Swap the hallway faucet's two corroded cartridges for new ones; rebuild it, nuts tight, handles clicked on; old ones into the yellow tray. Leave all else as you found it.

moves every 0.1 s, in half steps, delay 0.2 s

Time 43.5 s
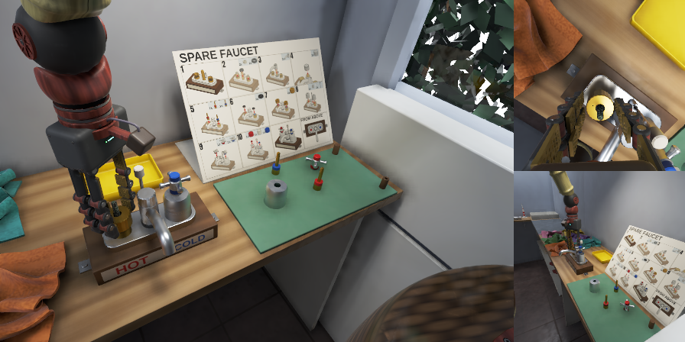C539 R454597334501600500541500591044e504442297

R503496497500414500500
R503498497500390500500
R503498497500386500500
R503498497500384500490
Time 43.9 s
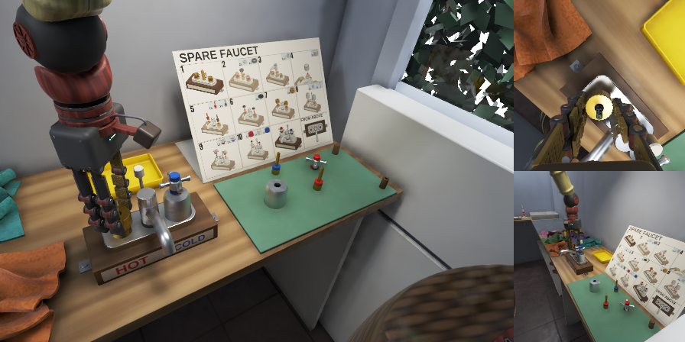C539 R454597334500600500504500600040e504442297

R503498497500384500510
R501498498500386500506
R501498498500394500500
R503498497501432498500
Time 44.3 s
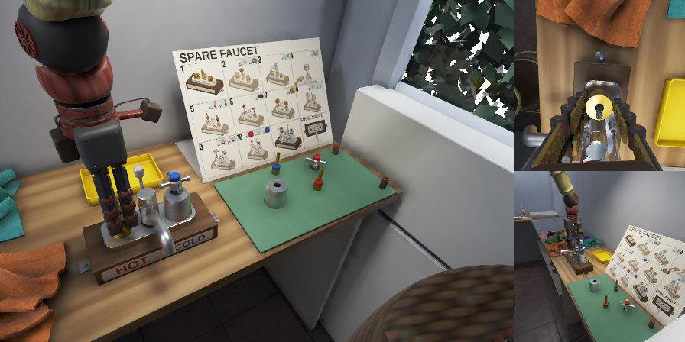C539 R454597334500600500430500571039e504442297

R501498498501480498500
R501496498500540500500
R503494500499586502500
R504494498500610503500
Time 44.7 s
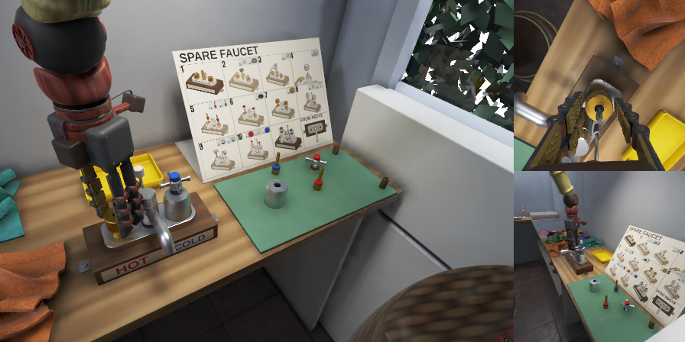C539 R453597334500600500412500548045e504442297

R504496498502614501500
R503496497500614500500
R501496498499614502487
R500496500499614502500
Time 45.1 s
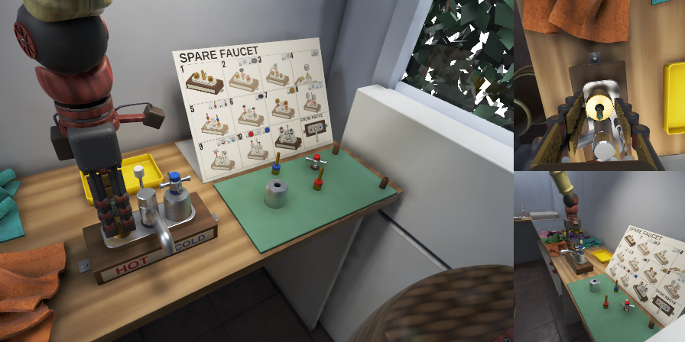C539 R454597334500600500463500593045e504442297

R503496500500608500500
R504496498500570500500
R503496497500520500500
R503496497500458500500
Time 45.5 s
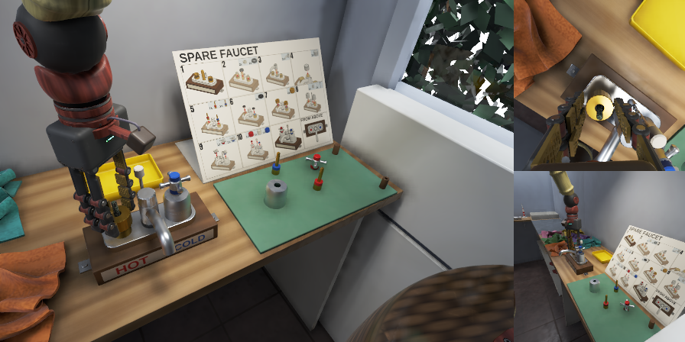C539 R454597334500600500539500592044e504442297

R503498497500412500500
R503498497500390500500
R503498497500386500500
R503498497500384500490
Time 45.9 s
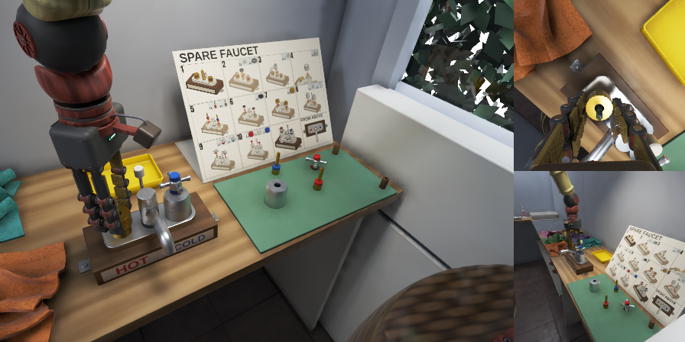C539 R454597334500600500494500600040e504442297

R503498497501384498510
R503498497501386498506
R501498498501394498500
R503498500500432500500
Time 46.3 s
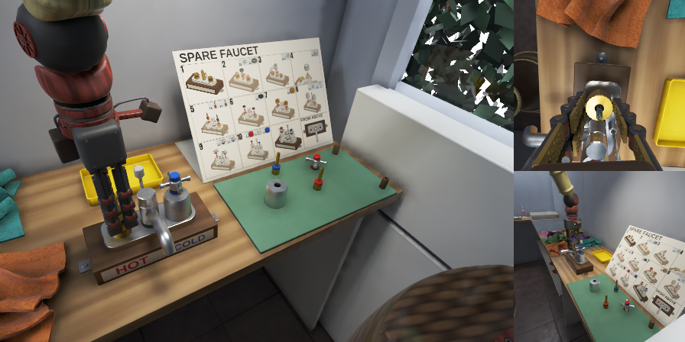C539 R454597334500600500423500564040e504442297

R503494500500480500500
R504494498500540500500
R503494497500586500500
R501496498499610502500
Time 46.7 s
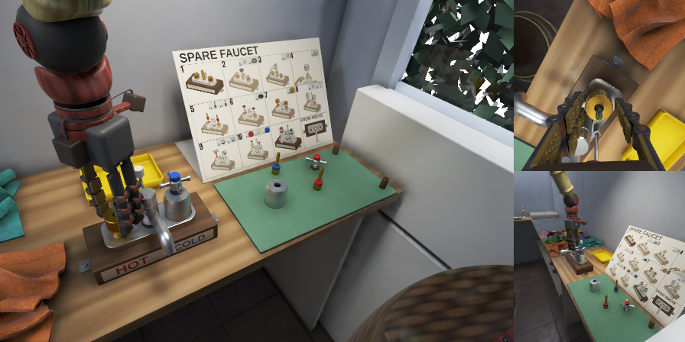C539 R454597334500600500409500542045e504442297

R501496498500614503500
R503498500500614500500
R504496498500614500487
R503496500500614500500
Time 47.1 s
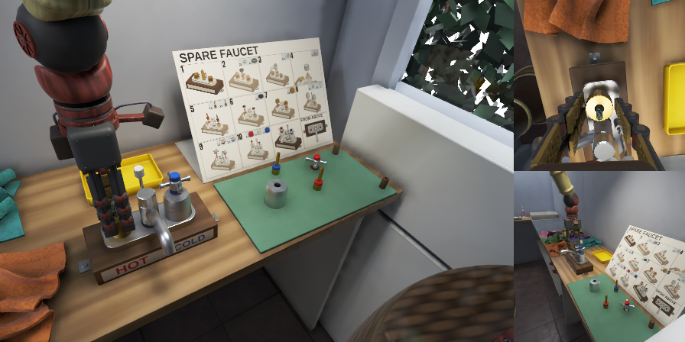C539 R454597334500600500473500596046e504442297

R501496498499608502500
R501496498499570502500
hold
hold
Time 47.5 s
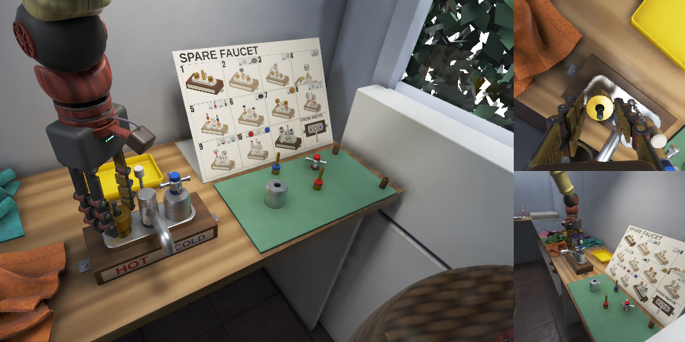C539 R453597334500600500539500592045e504442297

hold
hold
hold
R503496497501456498490
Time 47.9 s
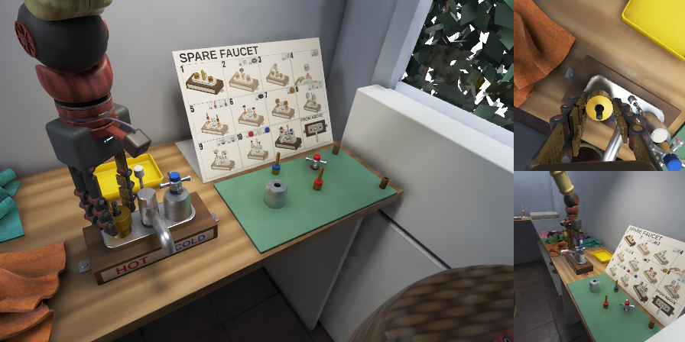C539 R453597334500600500543500590040e504442298

R503496497501410498500
R503496497501386498500
R503496497503384500500
R503496497502386501500
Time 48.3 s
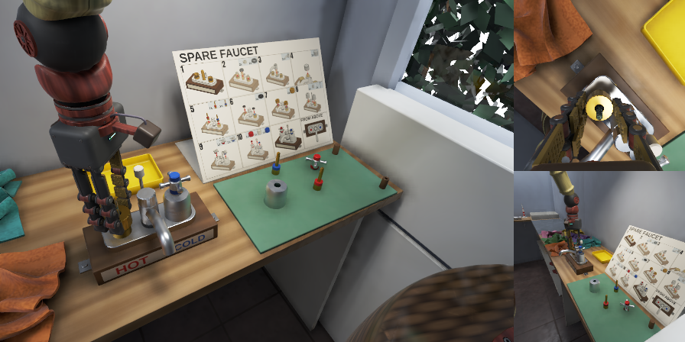C539 R453597334500600499494501600039e504442298

R504496498502386501510
R504496498503386500507
R503496500503394500500
R501496498502432501500
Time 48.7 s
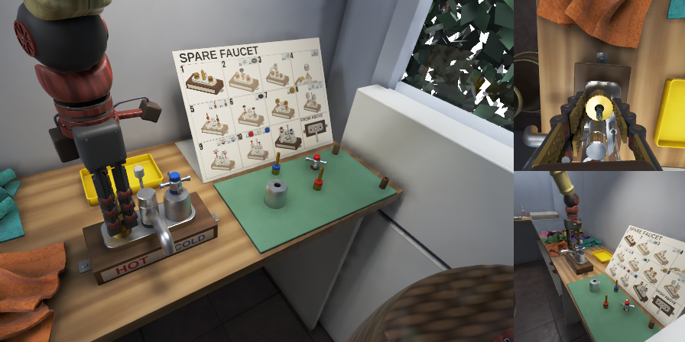C539 R454597334500600500423501564039e504442297

R503496500502480501500
R503496500500540500500
R501496498500586500500
R501496498499610502500
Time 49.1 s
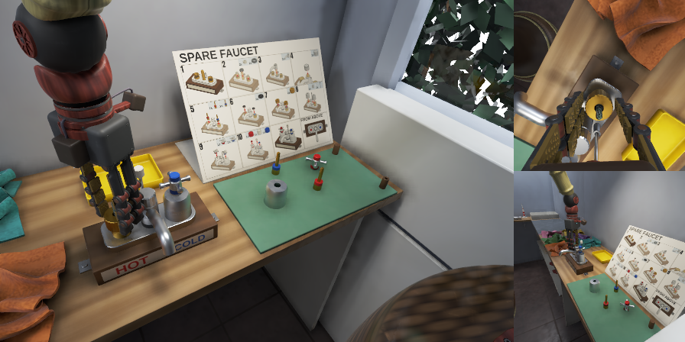C539 R454597334500600500412500548046e504442297

R503496497500614503500
R504496498500616500500
R504496498500614500486
R501498498500614500500
